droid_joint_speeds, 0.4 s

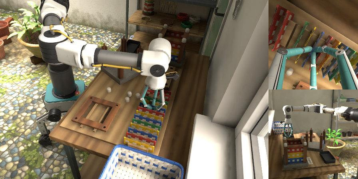R joints -21 93 31 69 -84 89 -80, 475 -665 826, 3 5 -100, -50 -86 -6, 0, tips 0 -9 199, 4 3 199, -4 3 199. Torso joints 212. Base. Camera 247 -1252 1481, 17 73 -67, 98 -19 5

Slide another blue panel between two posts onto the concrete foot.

[0.14, 0.02, 0.06, 0.02, -0.05, 0.19, 0.06, 0.95, 0.000, 0.000, 0.000, 0.000, 0.000, 0.000, 0.000, 0.000, 0.000, 0.000, 0.000, 0.000, 0.000]
